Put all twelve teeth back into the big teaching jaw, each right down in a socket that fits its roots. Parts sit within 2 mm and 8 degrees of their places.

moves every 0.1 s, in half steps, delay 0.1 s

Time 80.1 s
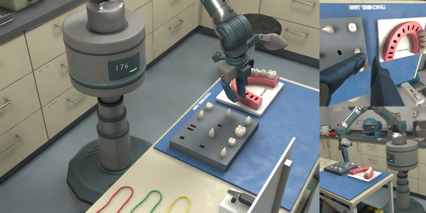C536 R560690518521597512585475547019e494578574

R479498440499538502500
R479498440499538502500
R477500440499538502500
R477498440498538499500
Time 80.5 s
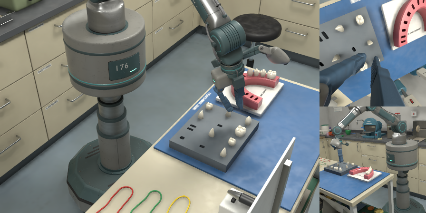C536 R556691505523597506595477521019e492581569

R479498440498538499500
R479500440499540502500
R479500440499540502500
R477498440497538500500
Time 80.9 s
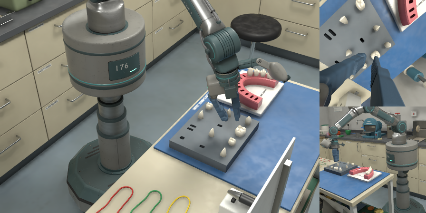C536 R552691491523597499597477492019e490586564

R477498440497538500500
R478504441499538502500
R479512440500538500500
R478516438500538500500
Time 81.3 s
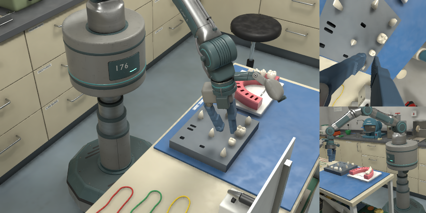C536 R547692478521597493591478465019e488592559

R480520445497534500500
R483520458497528500500
R489516473497520500500
R494506488
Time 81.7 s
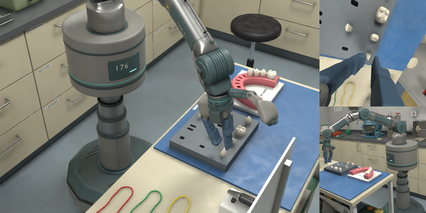C536 R543697468519597488581478447019e488600554

R498500499
R499498502500500500500
hold
hold
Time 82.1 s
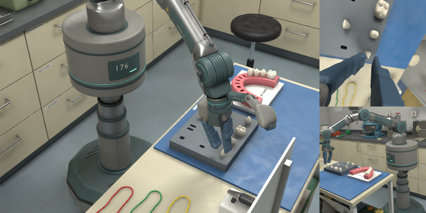C536 R543698467519597488581478446019e488601554

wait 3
R501496506
R502496507
hold
hold
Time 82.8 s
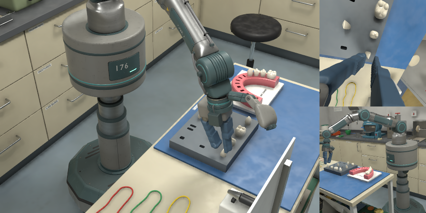C536 R544697468519597488581478446019e488601554

hold
R499508502
R497520500500502500500
R497530500
R499530502
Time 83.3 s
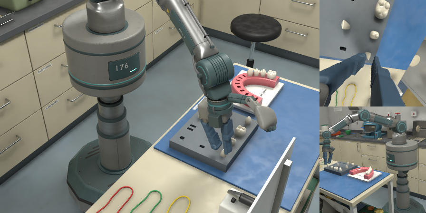C536 R544701467519597488581478445019e488603553

R500524503
R499518504
R497508503
R497502503
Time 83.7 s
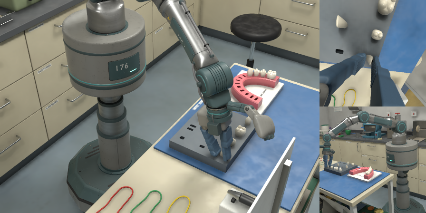C536 R544706468519597488581478445019e489605553

hold
R499498504500500500491
hold
hold
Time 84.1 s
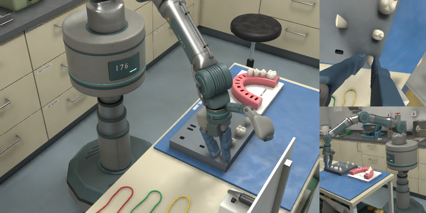C536 R543706468519597488581478445018e489605553

hold
hold
hold
R499498502500500500494
hold
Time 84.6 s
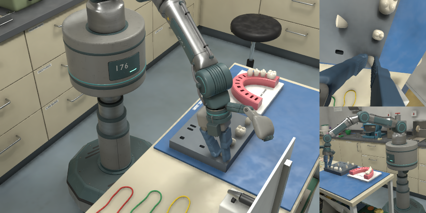C536 R543706468519597488581478445014e489605553

hold
R500490503
R500480503
R499464504
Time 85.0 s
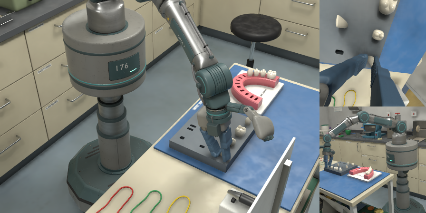C536 R543706468519598488581478445014e489604553

R501450506
R504442521498502499500
R510440539500506500500
R516446562499510502500
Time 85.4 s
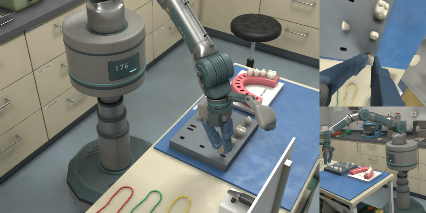C536 R544696470519597487580477444014e488595557

R524456581500512500500
R529470598500514500500
R528480602500514500500
R529490604500516500500
